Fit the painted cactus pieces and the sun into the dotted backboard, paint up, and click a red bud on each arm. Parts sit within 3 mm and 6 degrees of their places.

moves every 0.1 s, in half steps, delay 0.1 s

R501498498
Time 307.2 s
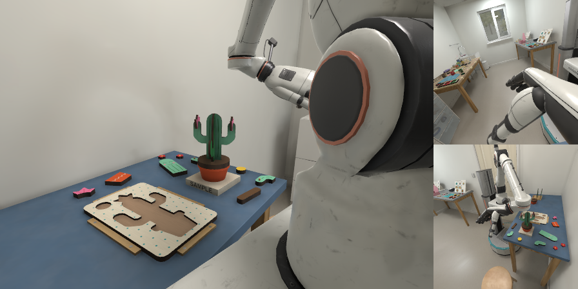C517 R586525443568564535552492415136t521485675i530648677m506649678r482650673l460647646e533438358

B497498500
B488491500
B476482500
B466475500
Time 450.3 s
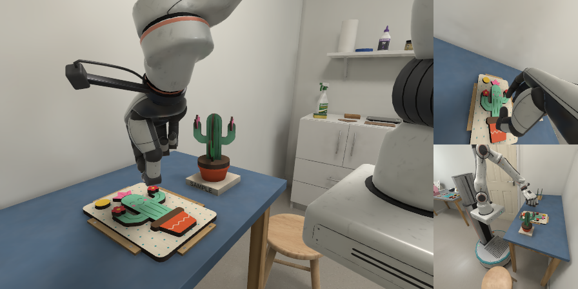C517 R467553363498600505454495589015t525541655i524592657m509562605r486557594l470555584e566423342

hold
hold
hold
hold
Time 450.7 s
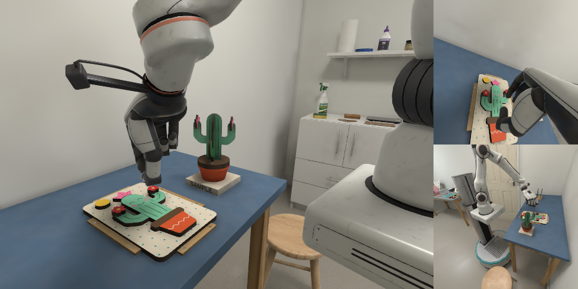C517 R467553363498600505454495589015t525541655i524592657m509562605r486557594l470555584e566423342

done
